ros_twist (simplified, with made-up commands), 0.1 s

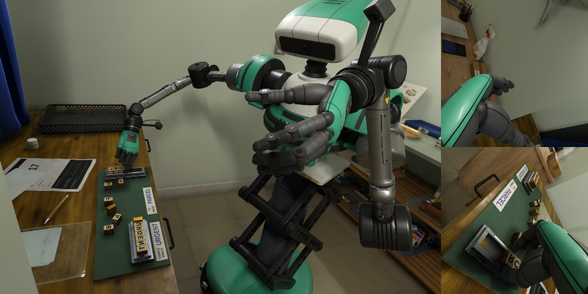R 492 -412 798, 31 -11 -94, 32 95 0, 15, tips 15 24 125, 15 63 126, 7 45 63, -10 42 56, -22 42 51. L 569 236 1246, 72 -64 -26, -59 -77 25, 96, tips 15 12 123, 21 -106 124, 4 -106 125, -13 -107 122, -28 -104 102. Base. Camera 825 443 1364, -62 -65 -45, -76 64 12

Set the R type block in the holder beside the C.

right_twist: {linear: {x: 0.000, y: 0.000, z: 0.000}, angular: {x: 0.00, y: 0.00, z: 0.00}}
right_gripper: {position: 0.018}
right_thumb: {thumb_x: 0.000, thumb_y: -0.016, thumb_z: 0.001}
right_index: {index_x: 0.000, index_y: 0.000, index_z: 0.000}
right_middle: {middle_x: 0.000, middle_y: 0.000, middle_z: 0.000}
right_ring: {ring_x: 0.000, ring_y: 0.000, ring_z: 0.000}
right_little: {little_x: 0.000, little_y: 0.000, little_z: 0.000}
left_twist: {linear: {x: 0.000, y: 0.000, z: 0.000}, angular: {x: 0.00, y: 0.00, z: 0.00}}
left_gripper: {position: 0.096}
left_thumb: {thumb_x: 0.000, thumb_y: 0.000, thumb_z: 0.000}
left_index: {index_x: 0.000, index_y: 0.000, index_z: 0.000}
left_middle: {middle_x: 0.000, middle_y: 0.000, middle_z: 0.000}
left_ring: {ring_x: 0.000, ring_y: 0.000, ring_z: 0.000}
left_little: {little_x: 0.000, little_y: 0.000, little_z: 0.000}
cmd_vel: {linear: {x: 0.000, y: 0.000}, angular: {z: 0.00}}
